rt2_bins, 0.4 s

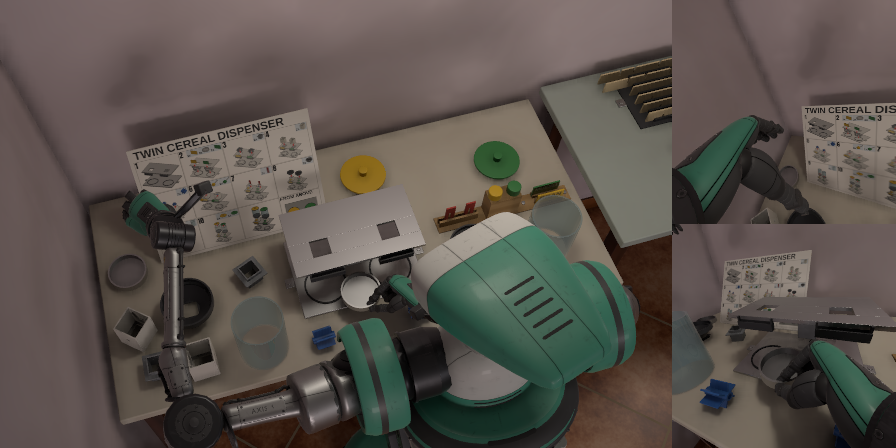R 318 112 824, 10 69 -72, 99 3 16, 0, tips 15 41 124, 16 52 126, 6 45 62, -10 42 56, -22 42 51. L 511 499 1100, 34 -14 -93, -77 -61 -19, 96, tips 15 12 123, 21 -106 124, 4 -106 125, -13 -107 122, -28 -104 102. Base. Camera -386 362 2464, 49 -12 -86, -27 -96 -2

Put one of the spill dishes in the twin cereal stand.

0 155 171 118 128 129 122 255 128 128 128 128 128 128 128 128 128 128 128 128 128 128 128 128 128 128 128 128 128 0 128 128 128 128 128 128 128 128 128 128 128 128 128 128 128 128 128 128
